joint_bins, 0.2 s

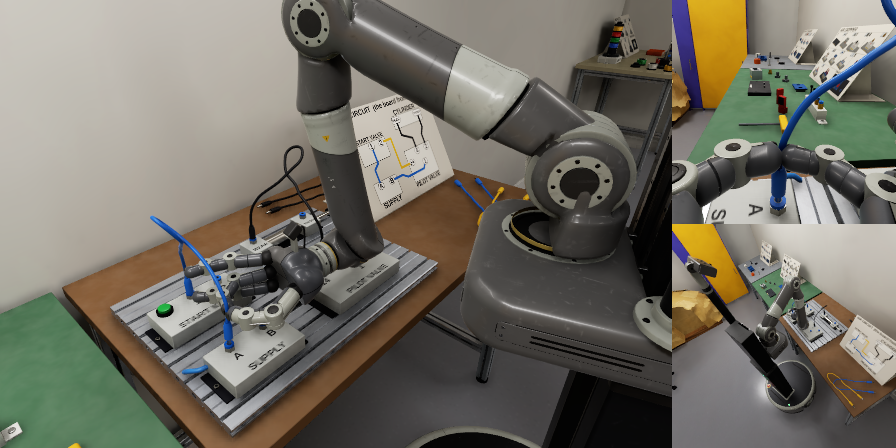R joints -1 58 -9 132 71 120 -137, 504 195 127, 45 89 -7, 89 -45 0, 0, tips 0 -14 159, 30 95 176, 0 8 161, -30 103 174. Torso joints 780. Base. Camera 137 617 590, 34 -80 -50, -92 -39 -1

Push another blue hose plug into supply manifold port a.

127 129 128 127 129 128 128 0 128 128 128 128 128 128 128 128 128 128 128 128 128 128 128 128
